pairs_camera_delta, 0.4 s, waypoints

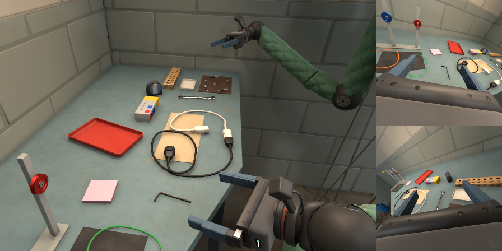R 142 -373 1197, -89 40 -22, -35 -31 88, 110. L 44 134 477, -83 -10 55, 52 -50 69, 110. Camera 550, 2 -84 -55

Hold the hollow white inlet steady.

R: position x=-1 y=+44 z=+28 rotation rx=+0.0 ry=-0.1 rz=+0.1 | L: position x=-1 y=+44 z=+29 rotation rx=+0.0 ry=+0.0 rz=+0.1
